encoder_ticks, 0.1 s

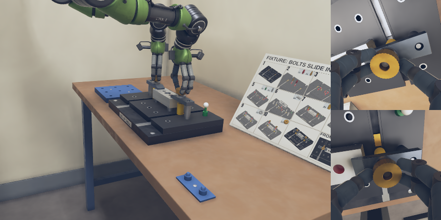R joints -10 23 61 31 -79 96, 591 -101 143, -1 -16 -99, -2 -99 16, 29, tips 0 -24 144, 12 23 147, -12 23 147. L joints -17 23 61 -31 -79 -97, 592 100 142, -8 -14 -99, 47 87 -16, 29, tips 0 24 144, 12 -21 146, -12 -23 147. Torso joints 841. Base. Camera 62 -956 413, 45 83 -33, 88 -47 5
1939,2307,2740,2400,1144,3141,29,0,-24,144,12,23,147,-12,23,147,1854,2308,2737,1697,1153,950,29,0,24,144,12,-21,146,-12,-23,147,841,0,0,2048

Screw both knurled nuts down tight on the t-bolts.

1928,2264,2804,2318,1322,3522,15,0,-10,140,12,11,143,-12,11,143,1867,2267,2800,1787,1327,562,14,0,11,140,12,-11,143,-12,-11,143,841,0,0,2048
